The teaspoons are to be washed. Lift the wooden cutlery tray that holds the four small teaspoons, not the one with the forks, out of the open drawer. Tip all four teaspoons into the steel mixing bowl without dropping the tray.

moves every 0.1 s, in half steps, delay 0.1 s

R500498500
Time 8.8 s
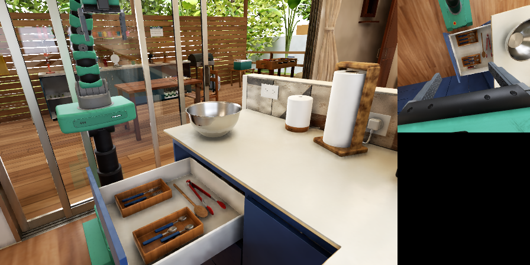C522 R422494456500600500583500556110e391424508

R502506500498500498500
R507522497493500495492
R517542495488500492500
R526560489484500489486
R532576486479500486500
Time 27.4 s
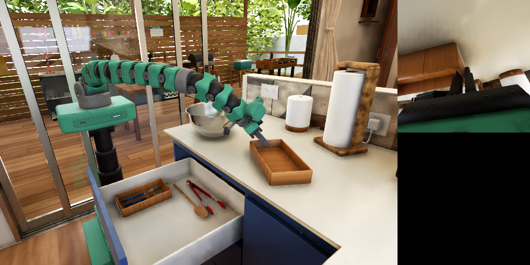C522 R563594451565576503494501600007e467528474

hold
R500496500498500500500
hold
hold
hold
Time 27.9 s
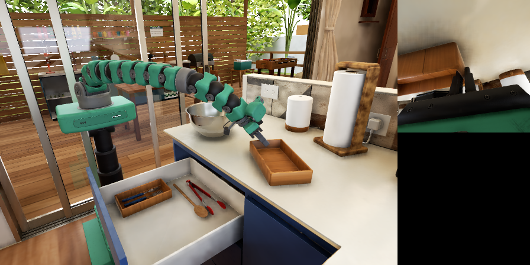C522 R564594450565576503494501600007e468528474

hold
R498496502500500500500
R498498502502500500529
hold
R498498500500500500500
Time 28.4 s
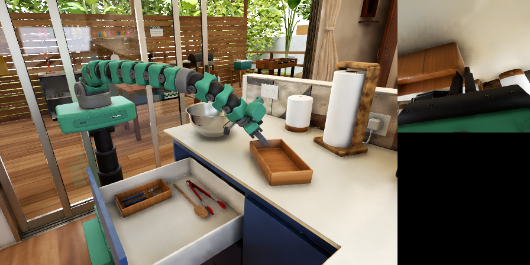C522 R564594451565576503494501600007e467528474

hold
R496488501
R490474502502500500500
R484452501502500500511
R478430500
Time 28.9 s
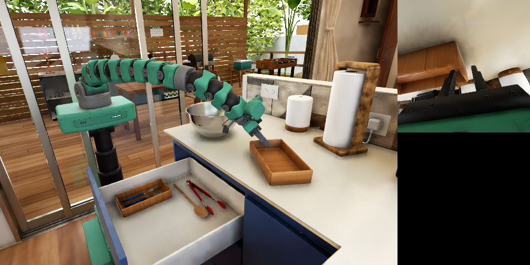C522 R563592451565576504494500600036e467525474

R471412499500500502528
R463408499500500502500
R465406499500500500526
R464414501
R470430502500498502510
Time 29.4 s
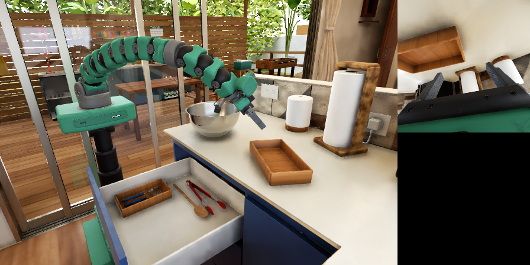C522 R554568450566575503494501600100e460502475

R480448502
R490468500
R496486501
hold
hold
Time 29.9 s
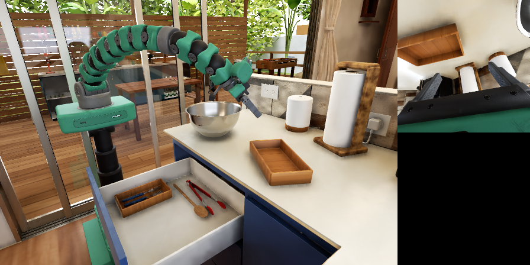C522 R550560450565576504494500600110e456492476

hold
hold
hold
hold
R501498504
hold
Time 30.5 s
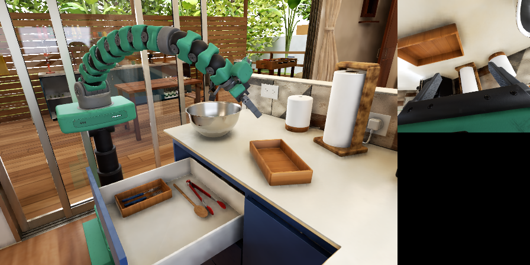C522 R550560450565576504494500600110e456492476

R498496502
R498496500
hold
hold
hold
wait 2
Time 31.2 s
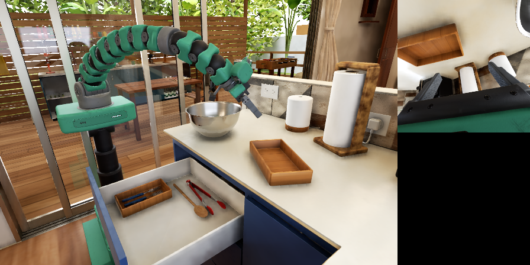C522 R550560450565576504494500600110e456492476

hold
hold
hold
hold
hold
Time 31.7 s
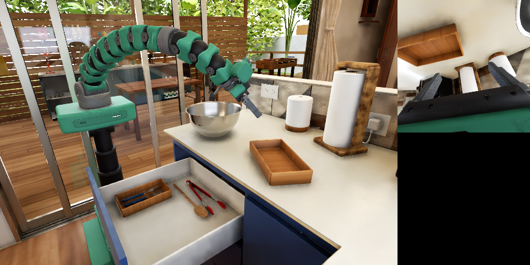C522 R550560450565576504494500600110e456492476

hold
hold
hold
hold
hold
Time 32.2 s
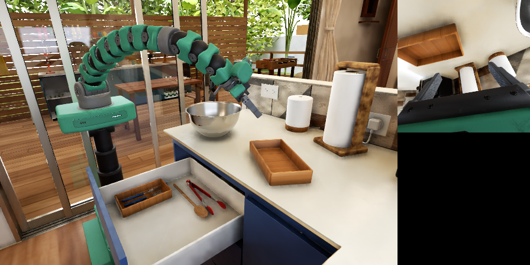C522 R550560450565576504494500600110e456492476

done
